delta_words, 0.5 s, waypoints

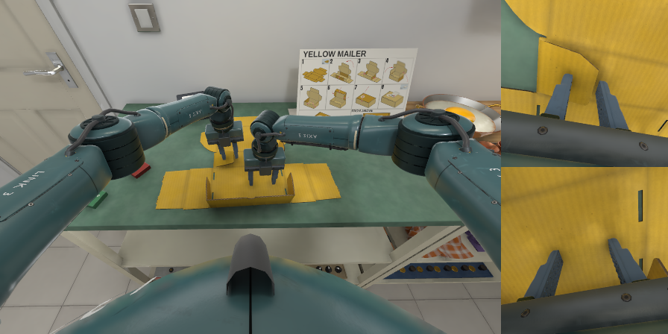R 37 509 404, 0 100 0, 100 0 8, 60. L -70 496 505, 9 100 0, 99 -9 7, 32. Base. Head 0 48. Camera 524, 0 74 67, 100 0 0

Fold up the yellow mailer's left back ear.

R right 1 down 16 near 1 tipaway 0 open 1 L left 54 up 23 away 7 tipleft 5 close 23 B500500500 E500499
